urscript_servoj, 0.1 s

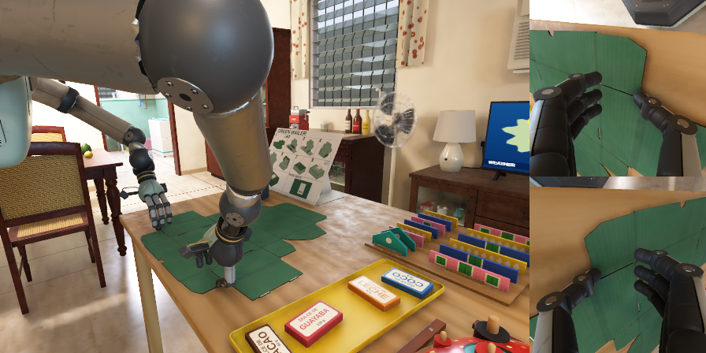R joints 79 60 -118 112 -32 6 44, 407 -167 34, -1 56 -83, -1 83 56, 41, tips 0 -30 145, 23 28 146, 0 28 146, -23 28 146. L joints 68 68 -104 113 -38 6 39, 392 199 33, 0 -57 -82, -2 82 -57, 38, tips 0 29 145, 23 -28 147, 0 -27 146, -23 -27 146. Torso joints 766. Base. Camera 151 -751 411, 55 80 -25, 82 -58 -4
servoj([1.3827, 1.0522, -2.0563, 1.9591, -0.5617, 0.1078, 0.7723]) # right
rq_move(173) # right
set_thumb([0.000, -0.030, 0.145]) # right
set_index([0.023, 0.028, 0.146]) # right
set_middle([0.000, 0.028, 0.146]) # right
set_ring([-0.023, 0.028, 0.146]) # right
servoj([1.1801, 1.1797, -1.8138, 1.9712, -0.6716, 0.1126, 0.6842]) # left
rq_move(178) # left
set_thumb([0.000, 0.029, 0.145]) # left
set_index([0.023, -0.028, 0.147]) # left
set_middle([0.000, -0.027, 0.146]) # left
set_ring([-0.023, -0.027, 0.146]) # left
set_torso([0.766])
set_base([0.000, 0.000, 0.0000])

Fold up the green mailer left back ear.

servoj([1.3698, 1.0493, -2.0563, 1.9540, -0.5458, 0.1113, 0.7717]) # right
rq_move(168) # right
set_thumb([0.000, -0.032, 0.145]) # right
servoj([1.1782, 1.1747, -1.8125, 1.9562, -0.6584, 0.1151, 0.6658]) # left
rq_move(160) # left
set_thumb([0.000, 0.037, 0.146]) # left
set_index([0.023, -0.027, 0.147]) # left
set_middle([0.000, -0.028, 0.146]) # left
set_ring([-0.023, -0.028, 0.146]) # left
set_base([0.000, 0.000, 0.0001])
